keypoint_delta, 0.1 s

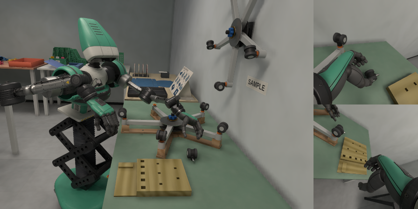R -185 384 812, 0 100 -1, 94 -1 -34, 54, tips 15 12 124, 21 82 126, 4 82 125, -13 82 121, -27 84 110. L 209 484 1003, -1 70 -72, -100 0 1, 54, tips 15 -12 124, 21 -81 125, 4 -82 126, -12 -82 121, -27 -84 110. Base. Camera 590, 2 31 95, 100 -6 0

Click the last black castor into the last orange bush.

R500500500496500502504500499t500500500i500500500m500501500r500500500l500500500 L501526476511492491502493496t500500500i500499500m500499500r500500500l500500500 B500500500
